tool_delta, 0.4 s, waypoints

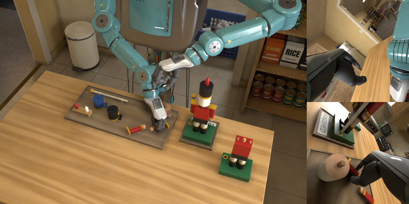R 6 1058 843, -14 99 -7, 46 0 -89, 12, tips 15 28 124, 15 66 125, 6 44 74. L 22 803 819, -34 91 -22, 88 39 27, 20, tips 15 -22 124, 15 -71 126, 6 -43 74. Base. Camera 1972, 0 73 68, 100 1 0

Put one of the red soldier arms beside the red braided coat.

R500500501500500500491t500506500i501492500m500500500 L500500500500500500489t500494499i500506499m500500499
